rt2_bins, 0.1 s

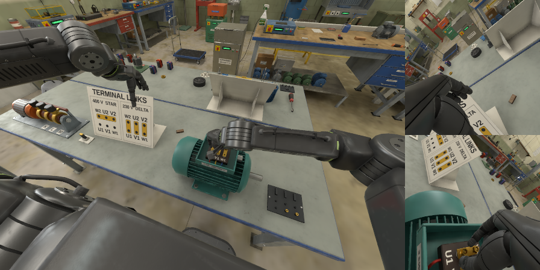R 421 87 242, 1 0 -100, 71 71 0, 8, tips 12 25 105, 13 55 105, 5 37 56, -9 34 51, -18 34 46. L 443 370 404, 0 0 -100, -98 -21 0, 81, tips 13 10 103, 18 -89 104, 3 -90 105, -11 -90 102, -24 -88 86. Base. Camera 126 28 678, 61 21 -77, 33 -94 0

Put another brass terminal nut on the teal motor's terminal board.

0 127 118 131 128 128 126 229 128 128 128 128 128 128 128 128 128 128 128 128 128 128 128 128 128 128 128 128 128 0 128 128 128 128 128 128 128 128 128 128 128 128 128 128 128 128 128 128
